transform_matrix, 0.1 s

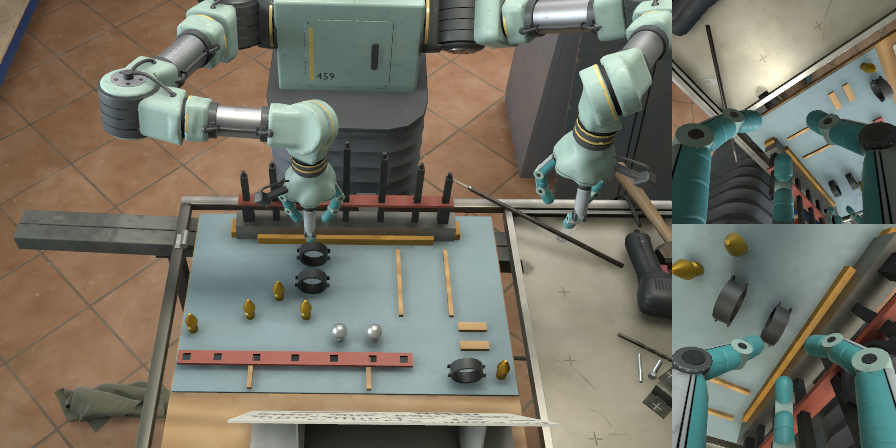R 402 -54 132, -2 0 -100, -100 -2 2, 42, tips 0 -29 147, 25 15 147, -25 14 146. L 468 360 274, 0 -1 -100, 100 -4 0, 46, tips 0 31 147, 27 -16 147, -26 -16 146. Base. Camera 1276 20 1186, -64 -2 -77, -4 100 0
right matrix: 0.024 -1.000 -0.018 0.402 -1.000 -0.024 0.000 -0.054 0.000 0.018 -1.000 0.132; gripper: 0.042; thumb: 0.000 -0.029 0.147; index: 0.025 0.015 0.147; middle: -0.025 0.014 0.146
left matrix: 0.045 0.999 0.000 0.468 0.999 -0.045 -0.006 0.360 -0.006 0.000 -1.000 0.274; gripper: 0.046; thumb: 0.000 0.031 0.147; index: 0.027 -0.016 0.147; middle: -0.026 -0.016 0.146
base: 0.000 0.000 0.000

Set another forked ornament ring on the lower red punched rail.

right matrix: 0.025 -1.000 -0.005 0.405 -1.000 -0.025 -0.001 -0.052 0.000 0.005 -1.000 0.116; middle: -0.026 0.014 0.147
left matrix: 0.044 0.999 0.000 0.468 0.999 -0.044 -0.005 0.360 -0.005 0.000 -1.000 0.274; index: 0.026 -0.016 0.146
